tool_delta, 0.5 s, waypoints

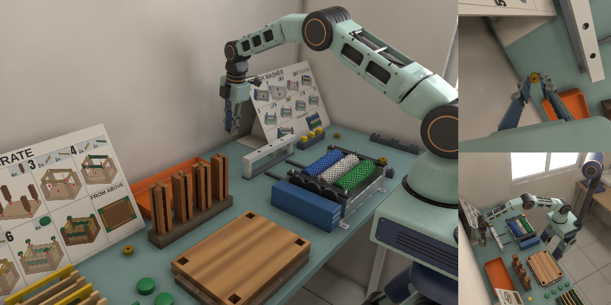R 8 529 1247, -8 99 14, 58 16 -80, 24. Base. Camera 654, 0 45 89, 100 0 0

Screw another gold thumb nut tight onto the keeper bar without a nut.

R503632459492489416476
